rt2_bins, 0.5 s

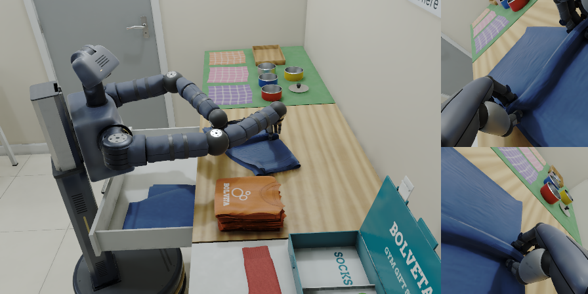R 724 -110 146, 8 1 -100, 32 95 3, 5, tips 17 40 123, 22 60 125, 3 60 125, -13 57 122, -28 57 109. L 525 -73 146, 1 2 -100, -48 -88 -2, 4, tips 17 -43 121, 22 -62 125, 4 -62 125, -13 -57 122, -28 -58 109. Base. Camera -16 -1349 1052, 31 77 -55, 91 -40 -5

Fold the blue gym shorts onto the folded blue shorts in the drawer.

0 128 128 159 128 128 128 255 128 129 127 128 128 128 128 128 128 128 128 128 128 127 128 128 128 159 128 128 128 255 128 128 128 127 129 128 128 128 128 128 128 128 128 129 128 128 128 128
